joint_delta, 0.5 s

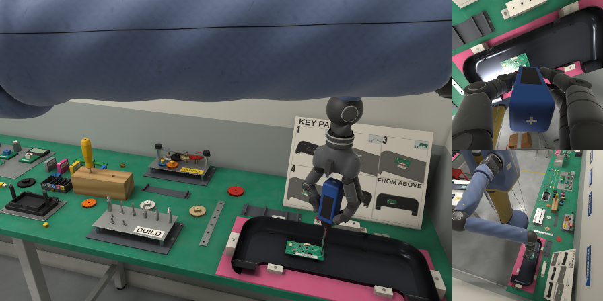R joints 116 77 -131 99 -75 1 -141, 609 -700 164, -2 -3 -100, -33 -94 3, 36, tips 0 -28 176, 15 30 178, -15 30 178. Torso joints 803. Base. Camera -143 -681 680, 84 29 -45, 33 -94 2

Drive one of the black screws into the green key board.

R497500500499503499500485t500525491i500476491m500477492 B500500500
